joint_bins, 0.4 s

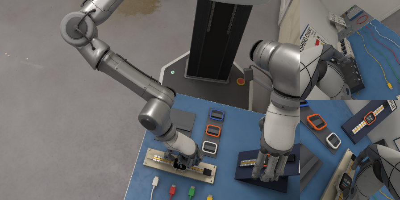R joints 55 48 -79 104 56 -33 -14, 635 -92 36, 29 -2 -96, 12 99 1, 32, tips 14 18 124, 16 87 125, 7 47 80, -11 43 71. L joints 63 20 -27 104 28 -116 50, 692 80 370, 0 0 -100, -100 0 0, 104, tips 9 10 133, 25 -112 135, 6 -113 135, -11 -113 131. Torso joints 751. Camera 1021 -121 1155, -47 -9 -88, -17 99 -1

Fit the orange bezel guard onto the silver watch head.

78 112 172 150 53 92 232 76 128 128 127 128 125 127 128 128 128 128 128 128 128 128 128 128 128 128 128 255 128 128 128 128 128 128 128 128 128 128 128 128 128
